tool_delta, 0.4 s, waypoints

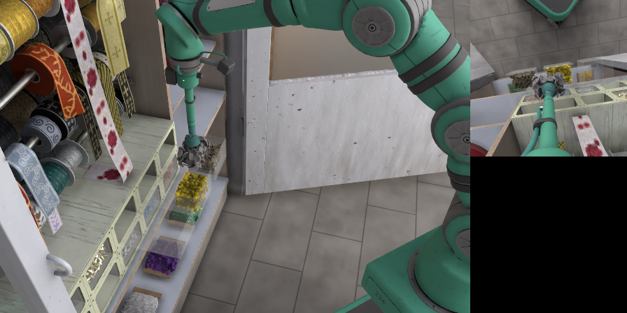R -103 744 832, -1 100 -1, -28 -1 -96, 0. Camera 1566, -1 69 72, 100 1 0

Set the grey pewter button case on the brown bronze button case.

R500420514501500500500
